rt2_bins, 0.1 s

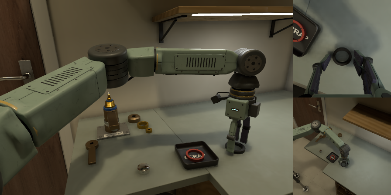R 563 -510 25, 0 0 -100, 70 -72 0, 67. Camera 86 -233 339, 95 -1 -31, -3 -100 -4

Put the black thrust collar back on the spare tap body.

0 128 128 127 128 128 128 126
